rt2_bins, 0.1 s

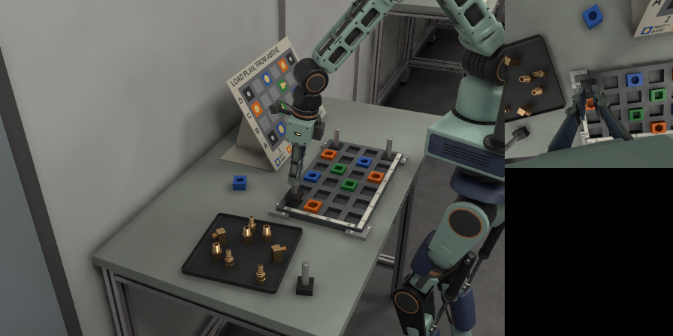R 314 433 105, 13 4 -99, 38 -93 2, 15. Base. Camera -430 1372 871, 59 -62 -53, -74 -67 -4

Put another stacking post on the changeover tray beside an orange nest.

0 127 128 126 128 128 128 242 128 128 128
